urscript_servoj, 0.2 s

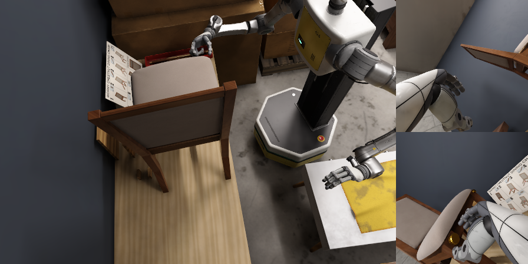R joints 2 27 9 101 -75 48 -162, 561 -245 397, 16 99 0, 99 -16 3, 50, tips 13 17 134, 26 84 135, 7 84 136, -11 44 71. L joints -55 46 12 120 46 45 -8, 314 578 345, 96 12 -27, -28 12 -95, 59, tips 12 -13 134, 25 -89 135, 6 -89 135, -11 -89 131. Torso joints 684. Base. Camera 825 748 1598, -6 -44 -90, -93 34 -10
servoj([0.0315, 0.4756, 0.1517, 1.7608, -1.3089, 0.8327, -2.8195]) # right
rq_move(132) # right
set_thumb([0.013, 0.017, 0.134]) # right
set_index([0.026, 0.084, 0.135]) # right
set_middle([0.007, 0.084, 0.136]) # right
set_ring([-0.011, 0.044, 0.071]) # right
servoj([-0.9639, 0.7995, 0.2066, 2.0941, 0.8053, 0.7845, -0.1454]) # left
rq_move(109) # left
set_thumb([0.012, -0.013, 0.134]) # left
set_index([0.025, -0.089, 0.135]) # left
set_middle([0.006, -0.089, 0.135]) # left
set_ring([-0.011, -0.089, 0.131]) # left
set_torso([0.684])
set_base([0.000, 0.000, 0.0000])

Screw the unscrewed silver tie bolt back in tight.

servoj([0.0322, 0.4708, 0.1470, 1.7651, -1.3149, 0.8257, -2.8148]) # right
rq_move(141) # right
set_thumb([0.014, 0.020, 0.134]) # right
set_index([0.026, 0.080, 0.135]) # right
set_middle([0.007, 0.080, 0.136]) # right
rq_move(108) # left
set_thumb([0.013, -0.013, 0.134]) # left
set_ring([-0.011, -0.090, 0.131]) # left
set_base([0.000, 0.000, 0.0004])
